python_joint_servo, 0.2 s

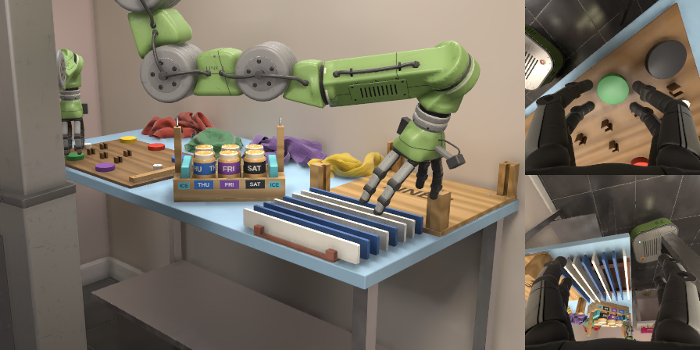R joints 70 16 65 18 130 152 -111, 290 -607 157, 11 33 -94, -95 31 0, 126, tips 18 -74 147, 18 74 147, -18 74 147, -18 -74 147. L joints 40 35 16 41 143 113 -33, 509 553 46, 0 0 -100, 73 69 0, 56, tips 18 36 146, 18 -36 146, -18 -36 146, -18 36 146. Torso joints 771. Base. Camera -831 -1076 532, 79 55 -27, 57 -82 0
right.servo_j([1.219, 0.273, 1.129, 0.320, 2.274, 2.652, -1.941])
right.gripper.move(0.126)
right.move_thumb(0.018, -0.074, 0.147)
right.move_index(0.018, 0.074, 0.147)
right.move_middle(-0.018, 0.074, 0.147)
right.move_ring(-0.018, -0.074, 0.147)
left.servo_j([0.696, 0.610, 0.279, 0.722, 2.503, 1.966, -0.582])
left.gripper.move(0.056)
left.move_thumb(0.018, 0.036, 0.146)
left.move_index(0.018, -0.036, 0.146)
left.move_middle(-0.018, -0.036, 0.146)
left.move_ring(-0.018, 0.036, 0.146)
torso.move(0.771)
base.move(0.000, 0.000, 0.000)

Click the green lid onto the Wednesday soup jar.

left.servo_j([0.696, 0.628, 0.240, 0.703, 2.532, 1.909, -0.553])
left.move_thumb(0.018, 0.036, 0.147)
